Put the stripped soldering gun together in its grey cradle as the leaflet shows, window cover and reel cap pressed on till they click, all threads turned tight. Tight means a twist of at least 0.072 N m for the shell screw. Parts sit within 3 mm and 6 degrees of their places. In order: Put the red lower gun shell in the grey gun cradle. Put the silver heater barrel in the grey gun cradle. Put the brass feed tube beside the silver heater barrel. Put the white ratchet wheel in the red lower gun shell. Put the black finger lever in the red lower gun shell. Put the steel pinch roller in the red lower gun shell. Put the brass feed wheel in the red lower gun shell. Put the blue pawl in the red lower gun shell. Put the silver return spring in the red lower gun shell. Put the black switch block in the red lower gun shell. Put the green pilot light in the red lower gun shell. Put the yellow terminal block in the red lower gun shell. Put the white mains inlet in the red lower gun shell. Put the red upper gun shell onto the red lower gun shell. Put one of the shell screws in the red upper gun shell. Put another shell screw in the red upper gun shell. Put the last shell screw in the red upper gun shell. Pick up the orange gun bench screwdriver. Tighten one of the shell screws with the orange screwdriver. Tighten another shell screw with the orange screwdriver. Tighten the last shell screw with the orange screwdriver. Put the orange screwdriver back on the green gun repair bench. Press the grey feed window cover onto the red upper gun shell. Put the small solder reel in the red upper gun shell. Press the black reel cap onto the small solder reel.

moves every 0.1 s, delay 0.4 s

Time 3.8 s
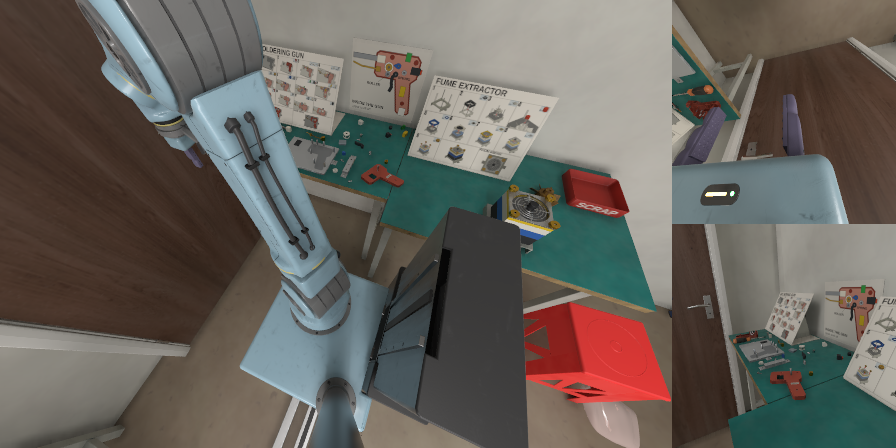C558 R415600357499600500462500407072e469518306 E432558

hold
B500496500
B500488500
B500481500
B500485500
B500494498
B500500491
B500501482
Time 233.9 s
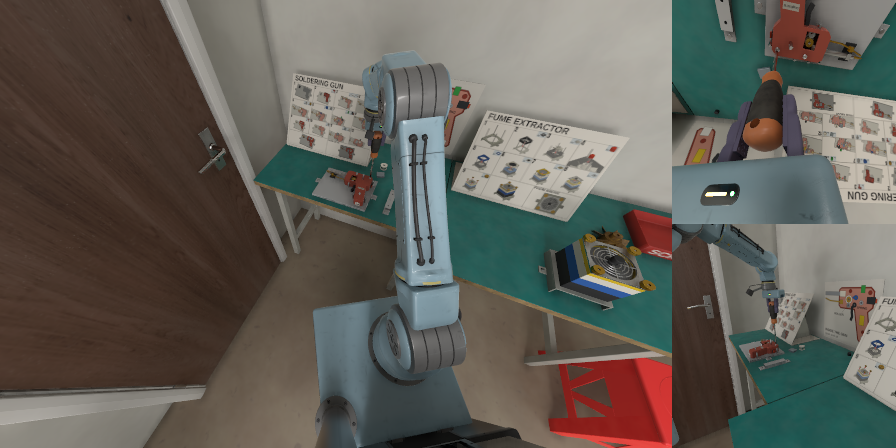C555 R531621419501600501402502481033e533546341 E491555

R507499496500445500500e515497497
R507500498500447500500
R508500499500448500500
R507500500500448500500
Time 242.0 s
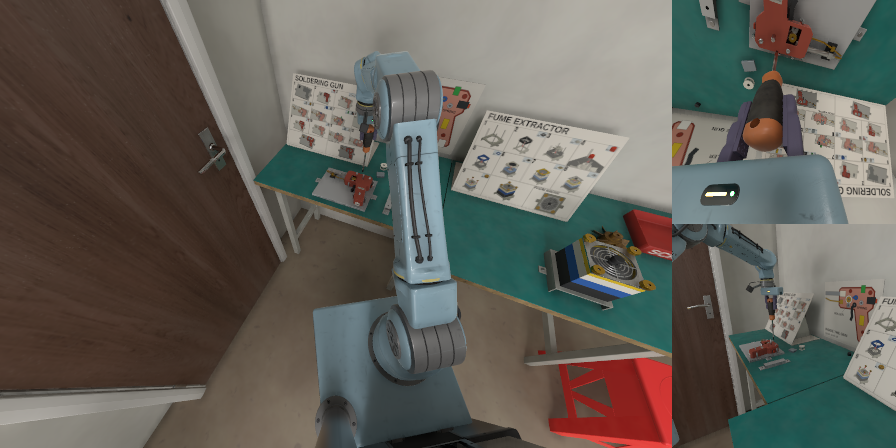C555 R523618424499600500404499474033e532550345 E491555

R500499500501448500500
R500499501501447500500
R501499503500448500500
R501499504500448500500
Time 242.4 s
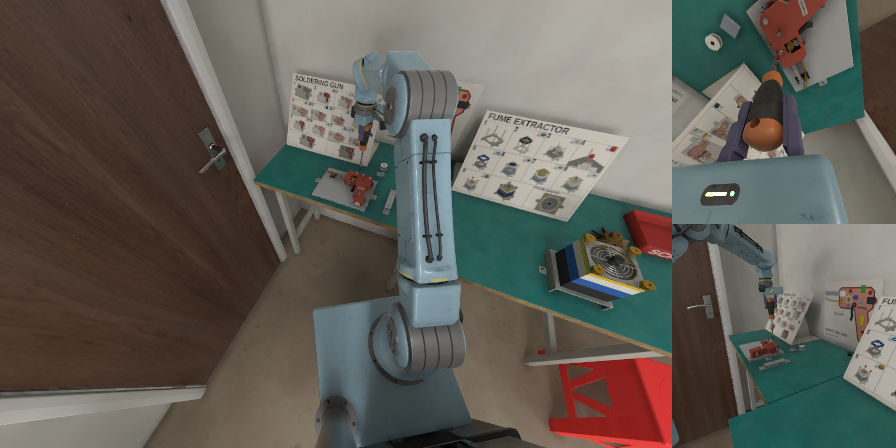C555 R522617423499600501451500413033e536550345 E491555

R500499506501447501500
R500499506501449501500
R500499506501456500500
R499500505500466500500
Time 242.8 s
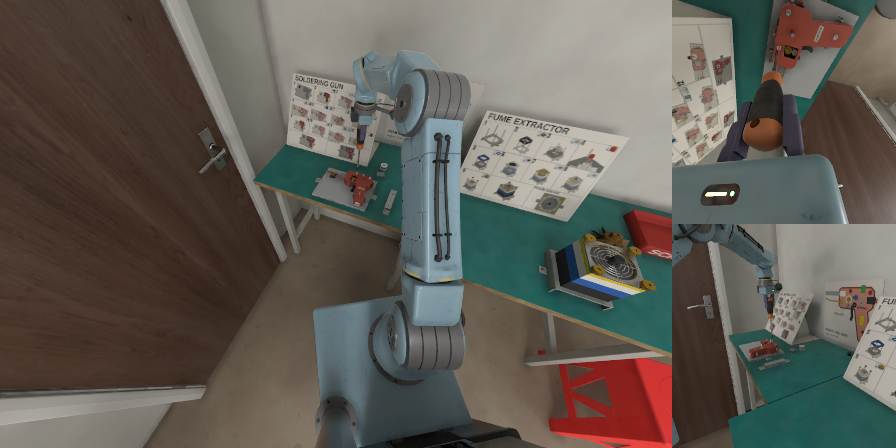C555 R522617424500600501528501404033e541551346 E491555

R499503503500480500500
R500505501500491500500
R501505500
hold
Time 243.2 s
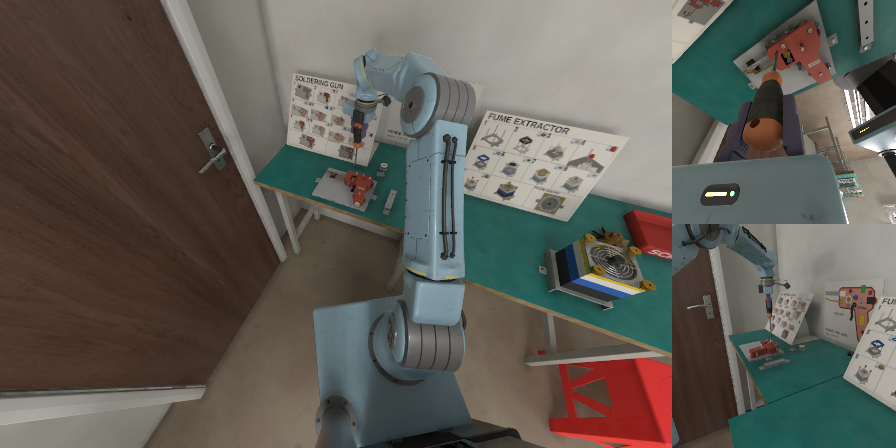C555 R522617426499600501583502445033e544554349 E491555

hold
R500500500
hold
hold
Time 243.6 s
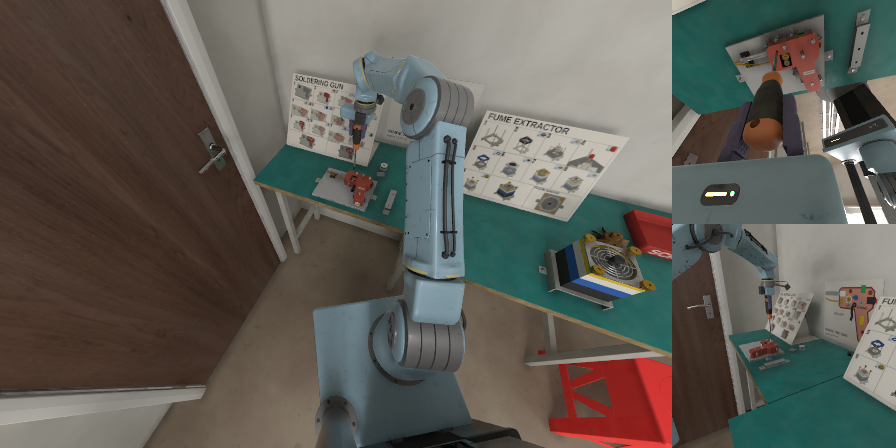C555 R522618427499600501590501456033e545555349 E491555

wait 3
R505502495
R510503491501500500500
R508502493
hold
R500502500
R501502500
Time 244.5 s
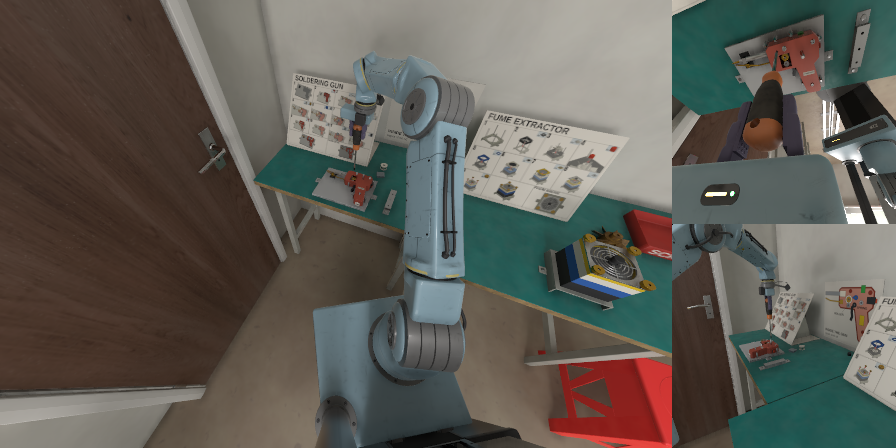C555 R524619425499600501590501456033e547553347 E491555

R500503500
R499503500500501500500
R499502498500509500500
R498502497500520500500
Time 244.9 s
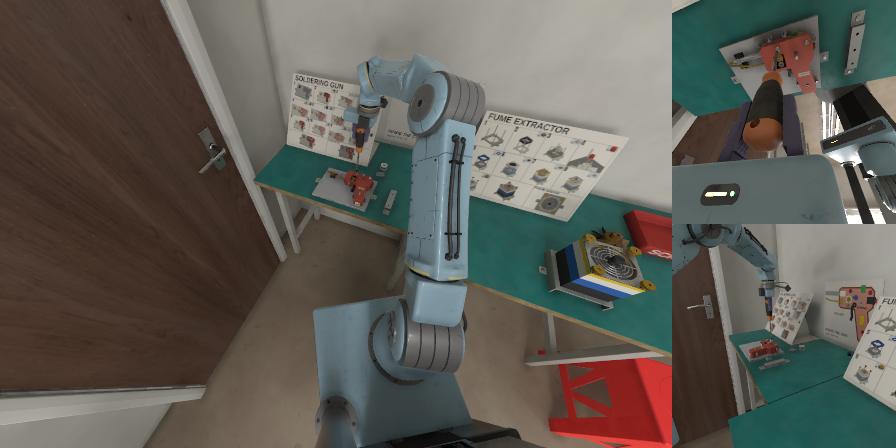C555 R525620424499600502590502456033e547553347 E491555

R497502496500534500500
R495502496499546500500
R494502496499551500500
R493503497500551500500
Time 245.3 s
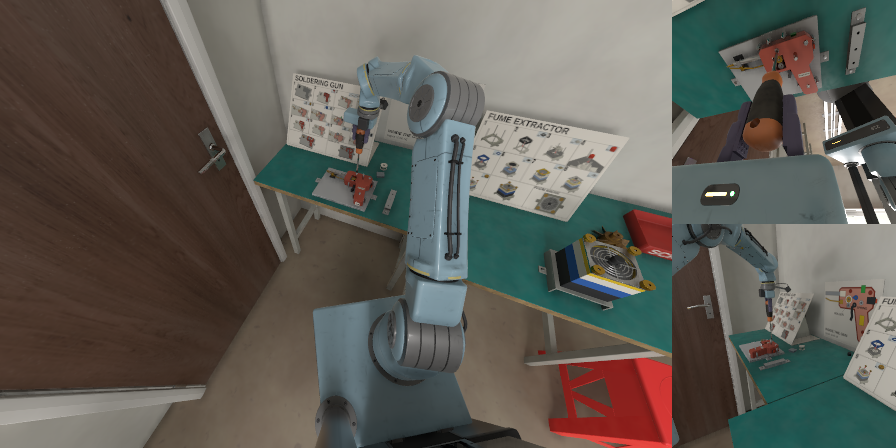C555 R525621424499600502585502448033e546552347 E491555

R493503498500552500500
R492502500500552500500
R492502502500553500500
R492502503500556500500
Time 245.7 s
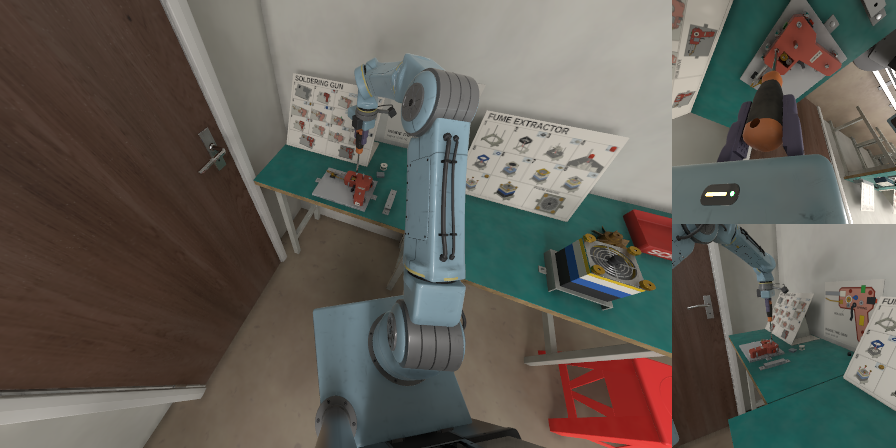C555 R523621422500600502534502406033e541550345 E491555

R493502505500556500500
R495502506500556500500
R496502507500556500500
R497502508500558500500
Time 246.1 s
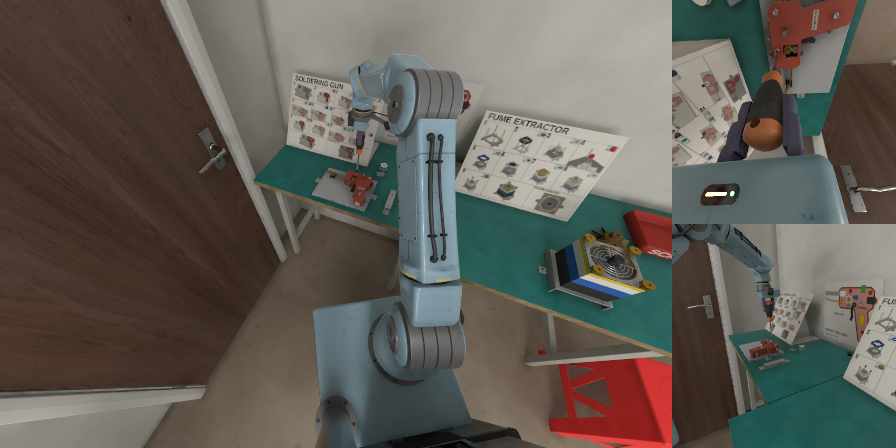C555 R520621422501600502457502410033e533550345 E491555

R499502508500558500500
R501502508500559500500
R502502508500558500500
R504502507500559500500
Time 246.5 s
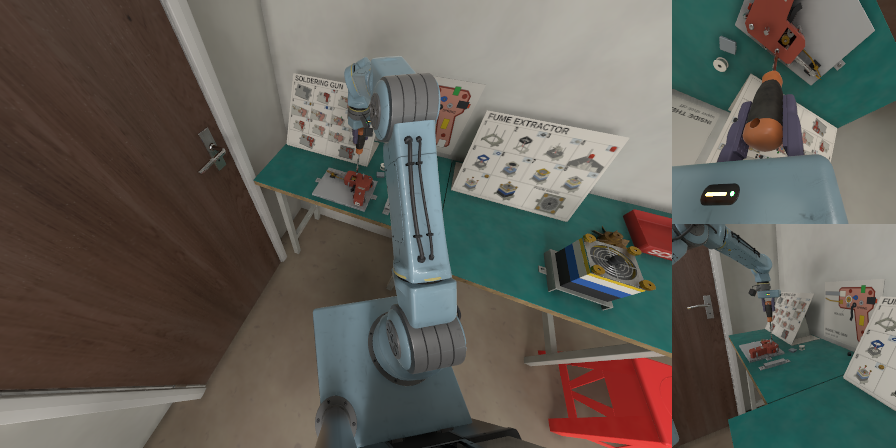C555 R517621425501600502404501473033e526553346 E491555

R506502506500559500500
R507502505500559500500
R508502503499559500500
R508502501500559500500
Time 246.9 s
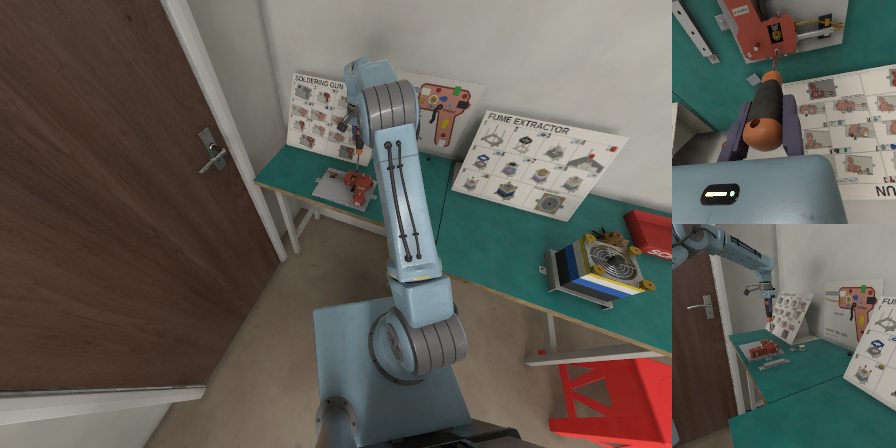C555 R518621428501600501418500557033e521557349 E491555

R508502499500559500500
R508502498499559500500e485507500
R507502496499559500500e484507499
R505502494499559500500
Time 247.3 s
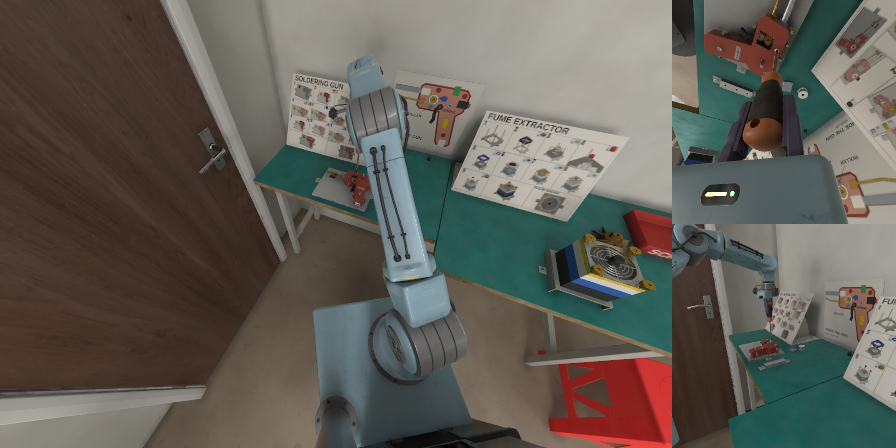C555 R521621430499600500492500600033e517560350 E491555

R504502493500560500500
R503502492499559500500
R501502491499559500500
R499502491500559500500
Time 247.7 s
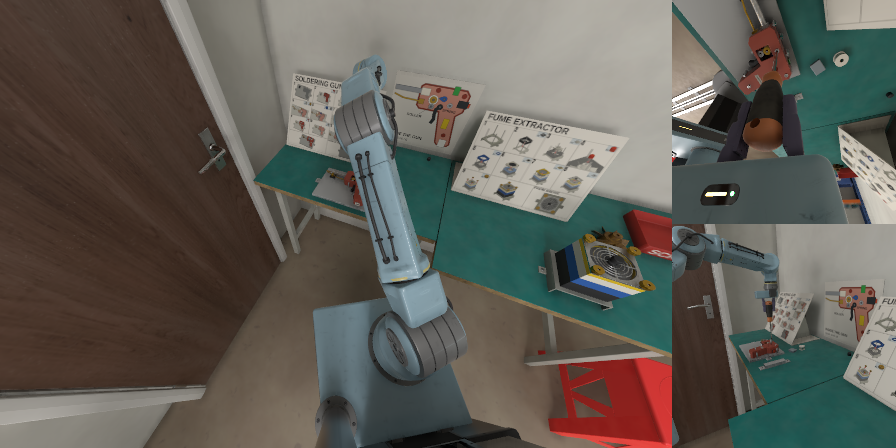C555 R524621429499600501572500569033e511562349 E491555

R497502492499555500500
R498502495499534500500
R499502498
hold
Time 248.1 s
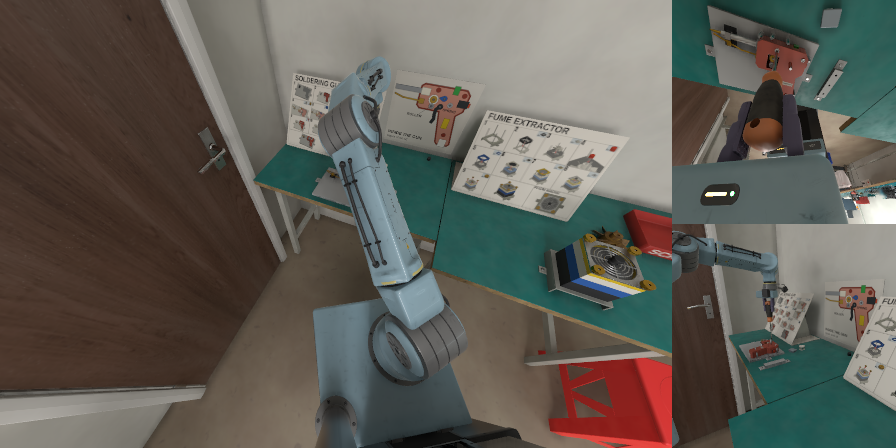C555 R525621426498600502599502488033e503564347 E491555

R499502500499500499500
hold
hold
R501499500499497500500
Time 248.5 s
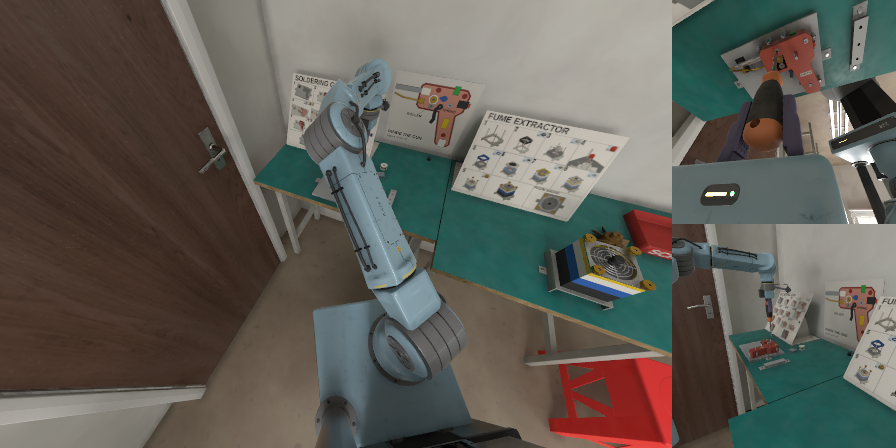C555 R525621424498600503586503449033e500566347 E491555

R501496500499493500500
R501496502500479500500
R501497505500465500500
R501499507500454500500
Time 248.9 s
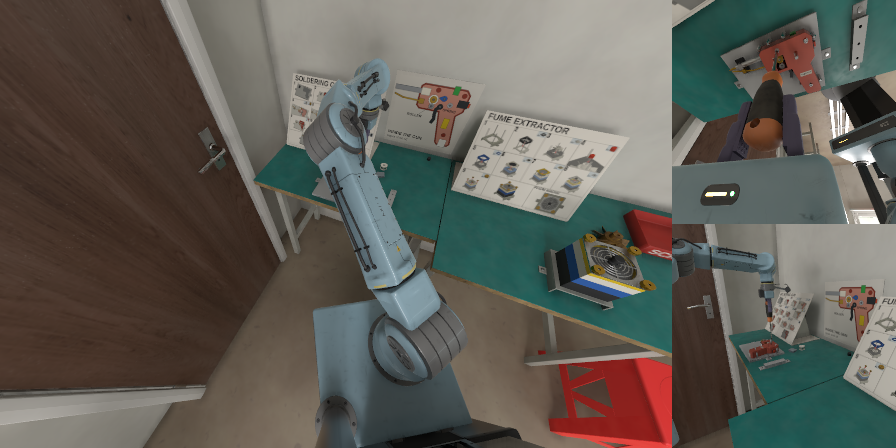C555 R525621424499600502586502448033e500566347 E491555

R500499507500448500500
R499499507500445500500
R497499508499444500500
R496499507499444500500
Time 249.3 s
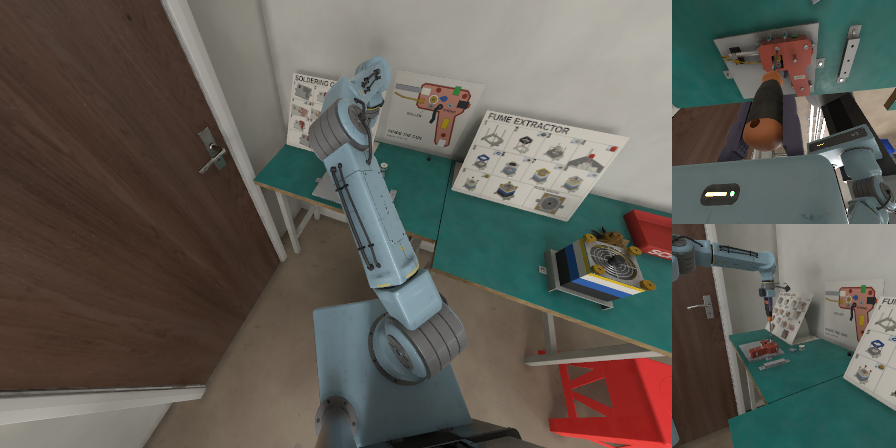C555 R525620425499600501599501484033e505563347 E491555

R495500505500444500500
R494500504500445500500
R492500503500444500500
R492500501500444500500
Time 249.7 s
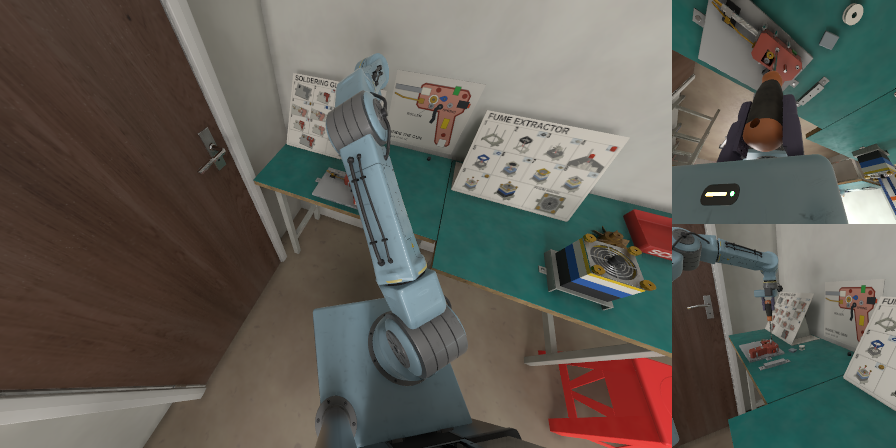C555 R524620429499600500578501563033e513562349 E491555

R492499499500445500500
R493499497499444500500
R493500496499444500500
R494500495500445500500
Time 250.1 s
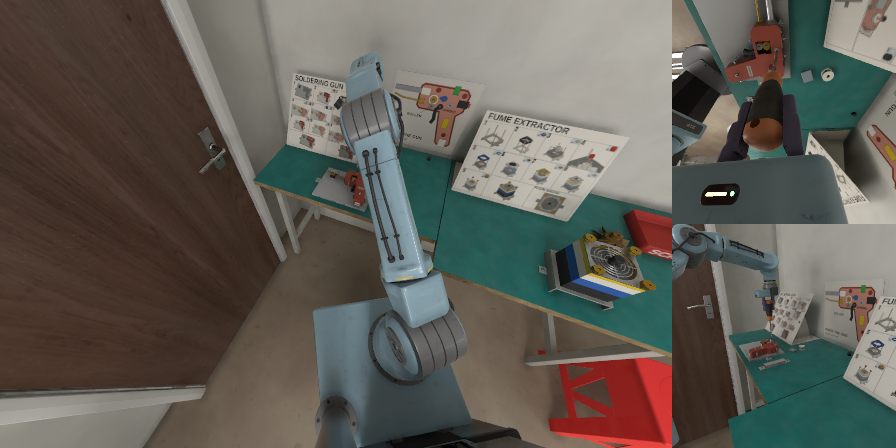C555 R521620430500600500506500600033e518560350 E491555

R495500494500444500500
R497500493500445500500
R499499492500445500500
R500499492500444500500
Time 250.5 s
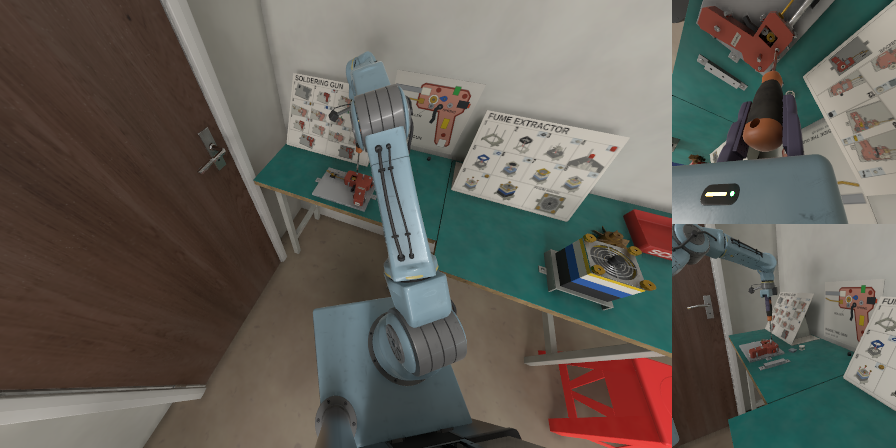C555 R518620429500600500429500570033e522557349 E491555

R502500492500443500500
R503501493500444500500
R504499494501444500500
R506499495501446500500
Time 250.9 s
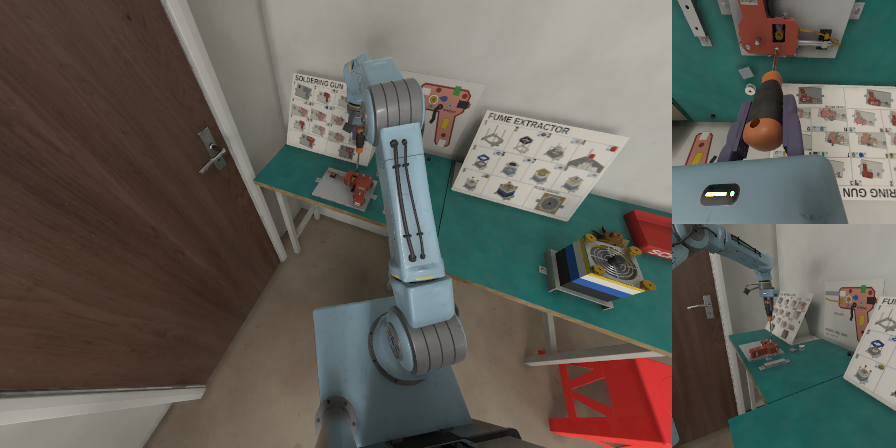C555 R517620426501600501400501494033e527553346 E491555

R507500496500446500500
R507500497500447500500
R507499499500447500500
R508499500500448500500
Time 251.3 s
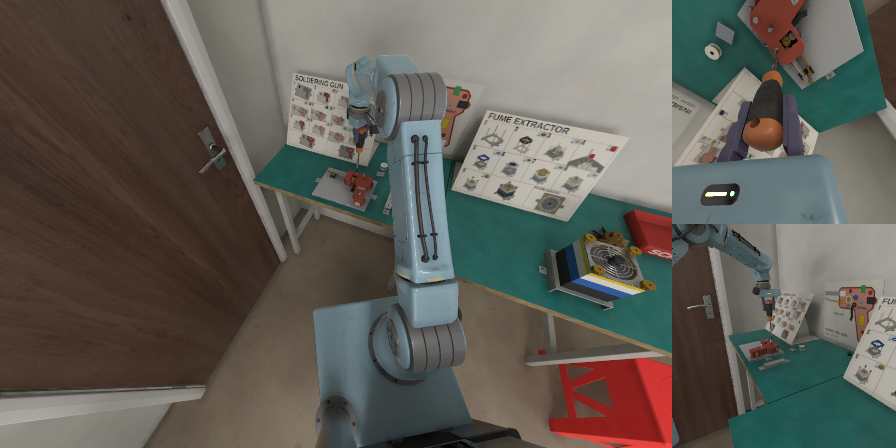C555 R519620423500600502438502422033e534550345 E491555

R507500502500449500500
R506500503500449500500
R506501505500449500500
R505502505500456500500
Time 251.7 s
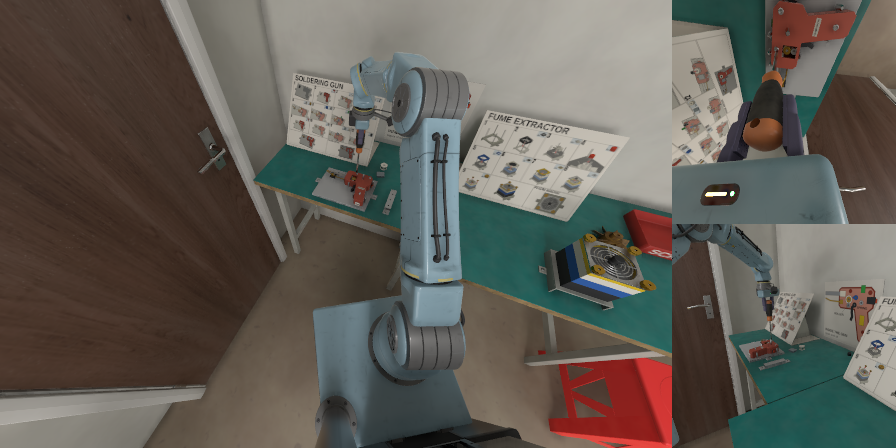C555 R522620422500600502513502401033e541550345 E491555

R503503503500470500500
R500503501
R500503499500506500500
R498502497500524500500
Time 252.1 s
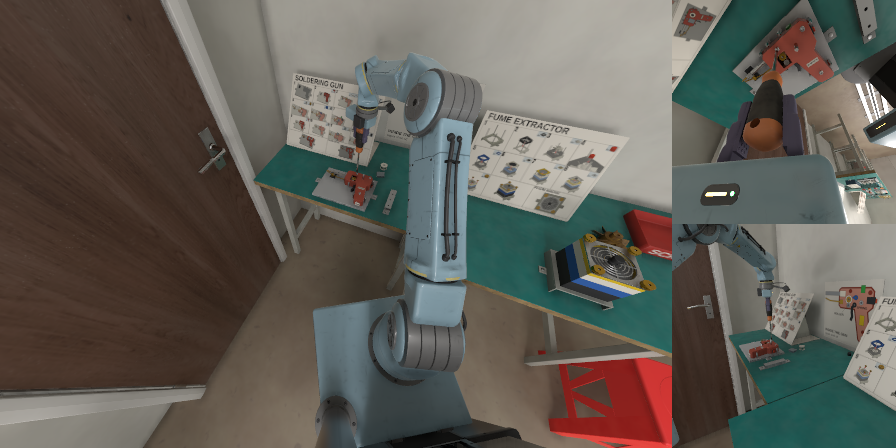C555 R525620424500600502578501437033e546552347 E491555

R496501496500539500500
R494501496500547500500
R493502496500551500500
R493502497500551500500
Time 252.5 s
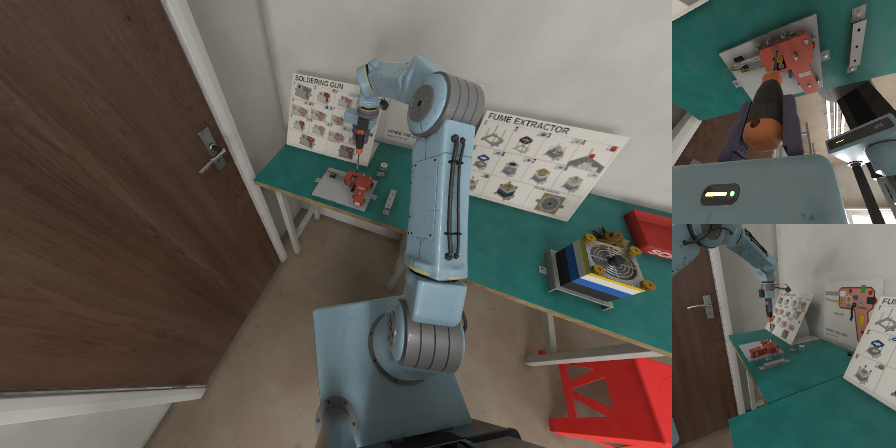C555 R525621424499600502583501444033e546552347 E491555

R493501499500552500500
R492501501500552500500
R493501502500553500500
R493501503500554500500
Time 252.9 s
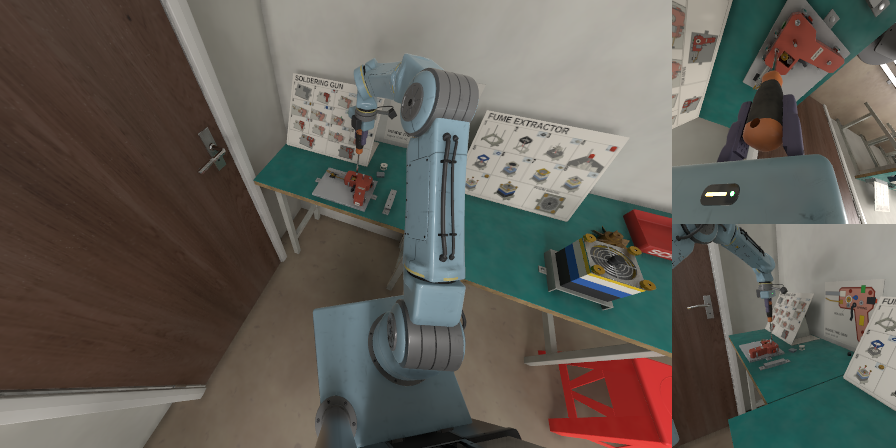C555 R522621422500600503526502403033e540550345 E491555

R494501505500554500500
R495501506500555500500
R496502507500556500500
R498502507500555500500
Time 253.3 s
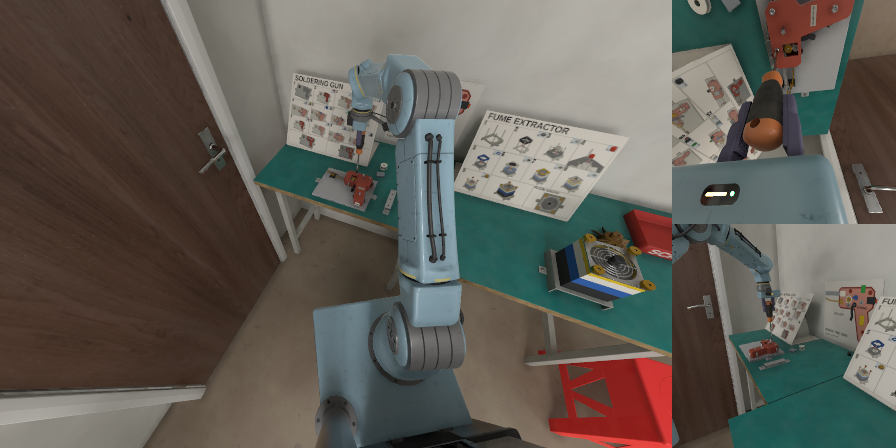C555 R519621422501600502450502414033e533550345 E491555

R499502508500556500500
R501502508500556500500
R503502507500555500500
R504502507500555501500
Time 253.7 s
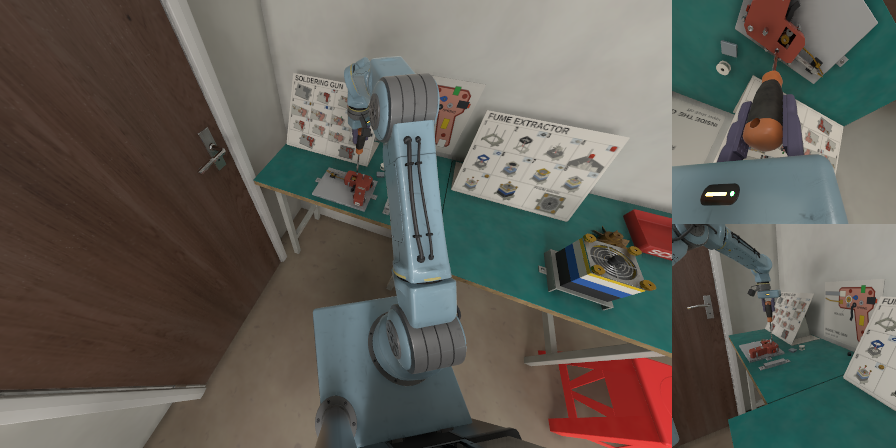C555 R517621425501600502402501479033e526553346 E491555

R506502506500556501500e488511505
R506502505499556500500
R506502503500556500500
R508502501500556500500
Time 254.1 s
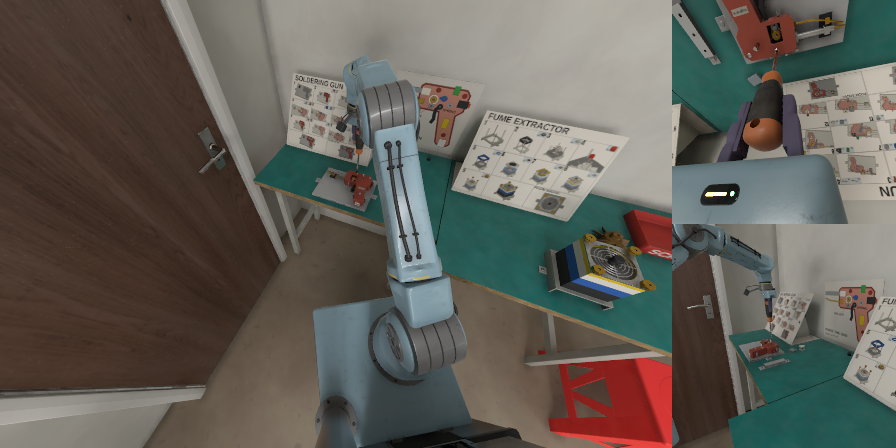C555 R518621428501600501419500558033e521557349 E491555

R508502499500555500500
R507502498499554500500
R505502498500537500500
R502502499500516500500
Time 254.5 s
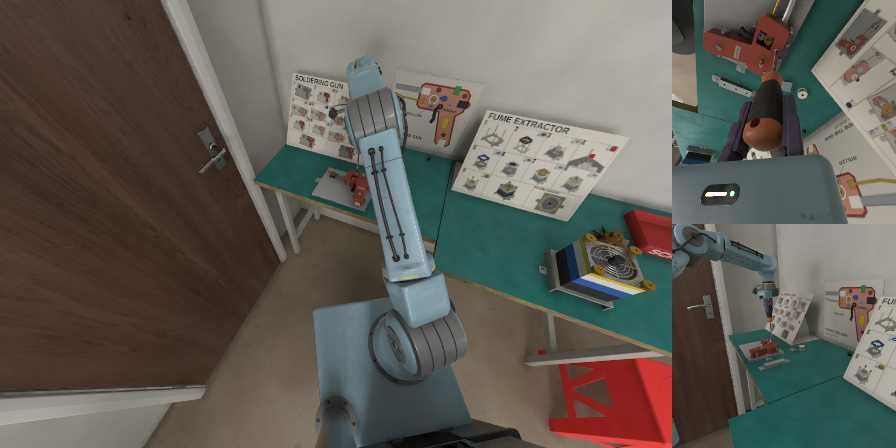C555 R521621430500600501490499599033e517561350 E491555

hold
hold
R500499500500497500500
R499496500500493500500
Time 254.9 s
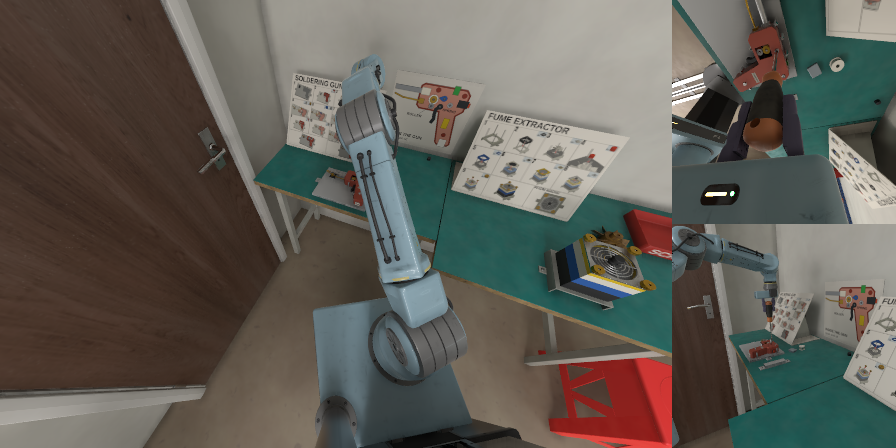C555 R523621430499600501551500586033e514562350 E491555

R497496501499479500500
R496497502499464500500
R494499501500453500500
R493499500500446500500
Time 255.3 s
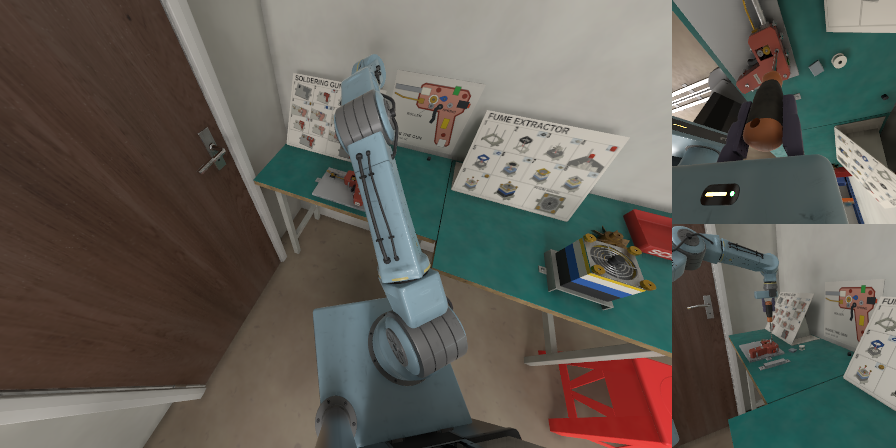C555 R523621429500600501550500587033e514561349 E491555

R492499498500444500500
R493500497500443500500
R494499495500443500500
R495500494499442500500
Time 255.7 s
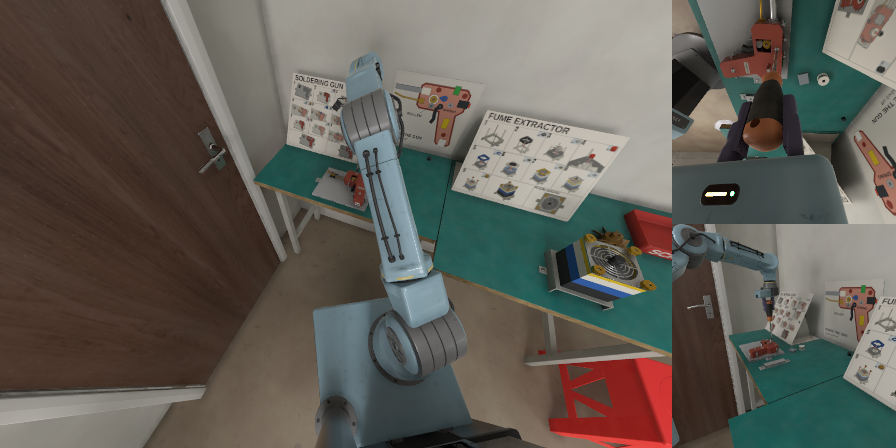C555 R521620430500600500495500600033e518560350 E491555

R496500493500443499500
R497499492500443500500
R499499492500444500500
R502500493500443500500
